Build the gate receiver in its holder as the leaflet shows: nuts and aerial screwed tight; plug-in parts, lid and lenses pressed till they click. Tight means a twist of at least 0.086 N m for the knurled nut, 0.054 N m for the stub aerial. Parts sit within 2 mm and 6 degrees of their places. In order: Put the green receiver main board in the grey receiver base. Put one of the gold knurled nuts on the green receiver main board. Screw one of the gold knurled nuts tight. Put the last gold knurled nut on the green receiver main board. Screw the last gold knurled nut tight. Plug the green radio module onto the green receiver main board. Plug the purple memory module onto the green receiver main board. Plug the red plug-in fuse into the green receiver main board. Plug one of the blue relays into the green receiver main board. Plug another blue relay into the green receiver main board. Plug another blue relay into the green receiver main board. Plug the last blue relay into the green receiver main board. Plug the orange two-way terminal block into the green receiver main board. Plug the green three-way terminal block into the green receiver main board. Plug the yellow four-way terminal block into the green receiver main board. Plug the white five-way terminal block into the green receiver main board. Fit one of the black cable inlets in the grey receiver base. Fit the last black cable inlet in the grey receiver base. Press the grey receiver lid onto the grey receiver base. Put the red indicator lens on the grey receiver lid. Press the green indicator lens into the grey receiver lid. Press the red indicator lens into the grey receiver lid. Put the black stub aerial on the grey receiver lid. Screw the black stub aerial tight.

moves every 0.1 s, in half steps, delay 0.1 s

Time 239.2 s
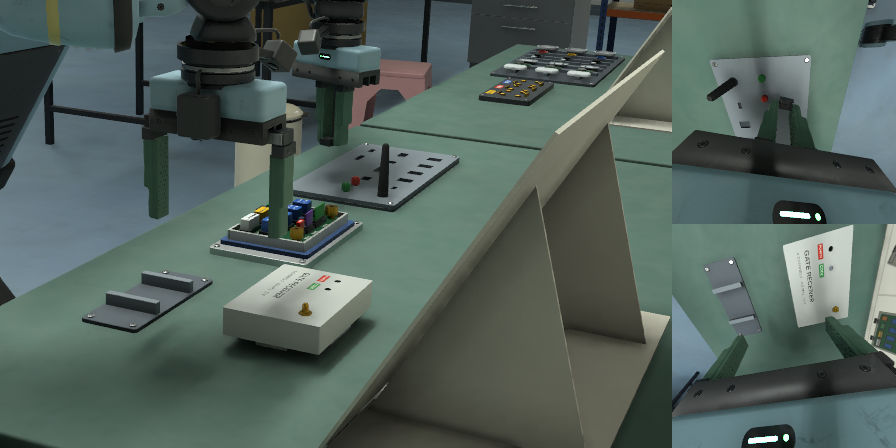C517 R478577492500600500593500463109e402525481 L502584615500600500413500550017e492523689

L466490424498428500500
L464492424498426500500e509482426
L462494424498426502500e504478423
L464494422500428500500
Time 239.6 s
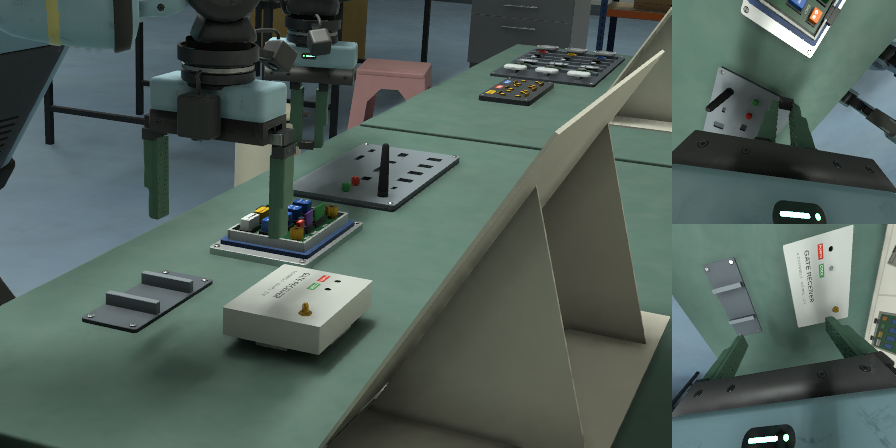C517 R478577492500600500593500463109e402525481 L494582599500600500400500496017e494519672

L464498422500428500500
L464500422498428500500
L464502422498428500500
L464502424500428502500e484486419
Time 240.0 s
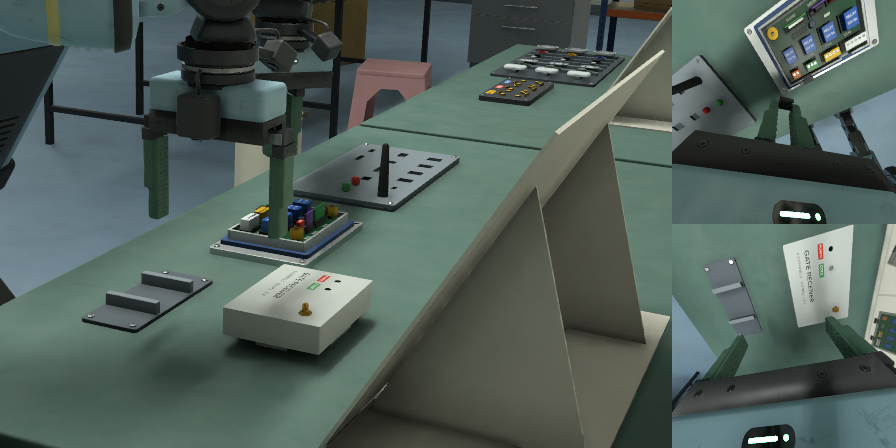C517 R478577492500600500593500463109e402525481 L486582581500600500417500445017e493517655

L467506430500434502500e483492426
L472508439500442500500e482494436
L476510451498454500500e486502449
L481514458498464500500e487504457
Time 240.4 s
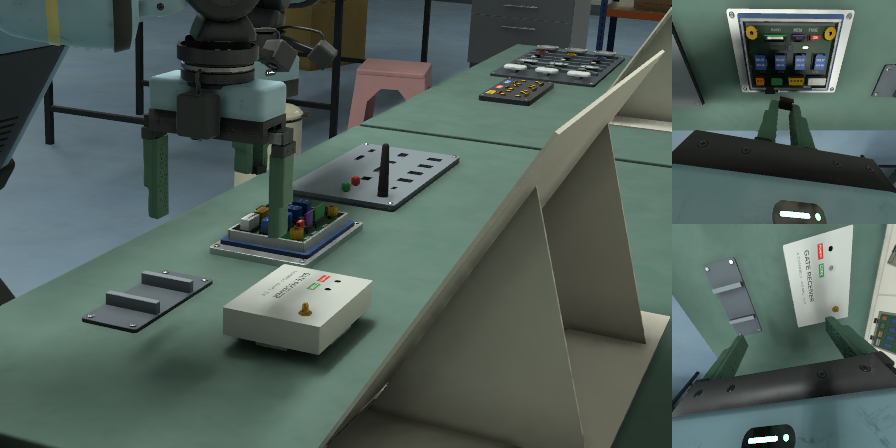C517 R478577492500600500593500463109e402525481 L480583567500600500451500413017e489516640

L486524468500480500500e490510465
L489530477
L495530489
L498524496
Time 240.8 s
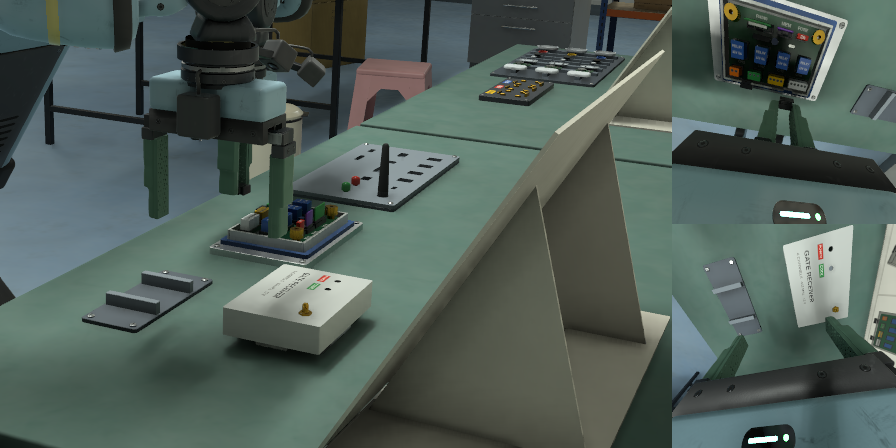C517 R478577492500600500593500463109e402525481 L477589560500600500462500407017e488519634

L500516500
L500510502
L500506502
hold
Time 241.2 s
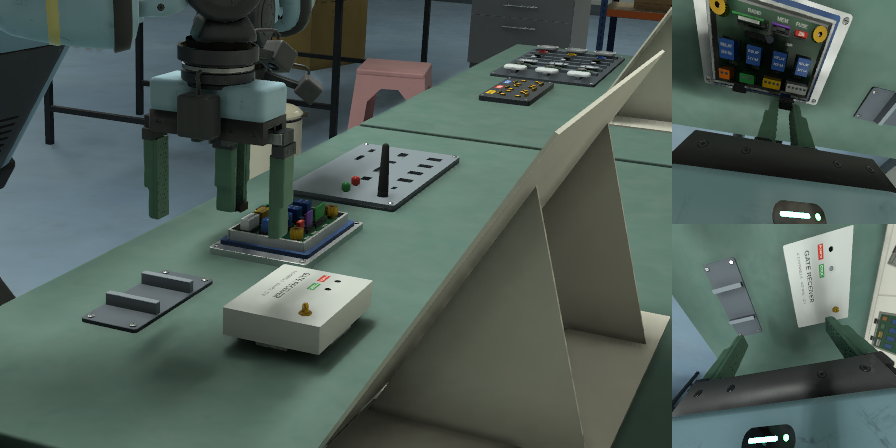C517 R478577492500600500593500463109e402525481 L477592560500600500462500407017e488520634

hold
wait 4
L500506500500498500500
L502510500
L502510500
